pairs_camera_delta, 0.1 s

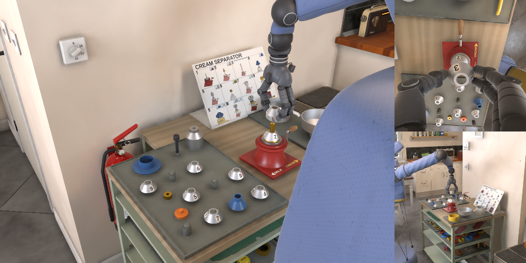R 276 -76 1337, 3 86 51, 57 41 -71, 53, tips 0 -38 177, 15 37 178, -15 38 178. Base. Camera 849, -3 -86 -51

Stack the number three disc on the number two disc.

position x=+0 y=+19 z=+12 grip=-15 thumb thumb_x=+0 thumb_y=+5 thumb_z=-1 index index_x=+0 index_y=-4 index_z=-1 middle middle_x=+0 middle_y=-3 middle_z=-1 | base forward=+0 left=+0 turn_left=+0.0
